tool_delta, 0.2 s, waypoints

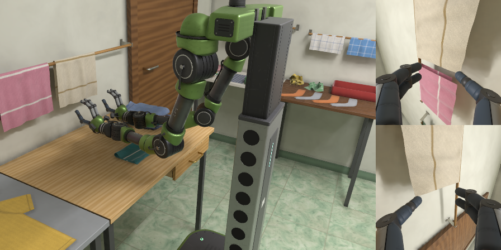R -406 623 1714, -69 -61 40, 52 -79 -31, 65, tips 0 -42 146, 12 40 147, -12 41 147. L -497 620 1539, -72 -61 33, -55 79 25, 65, tips 0 42 145, 12 -41 147, -12 -41 146. Base. Camera 1631, 2 41 91, 100 -5 0

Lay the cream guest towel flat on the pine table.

R501485516500500500501t500500500i500500500m500500500 L502514514500500500501t500500500i500500500m500500500 B500500500
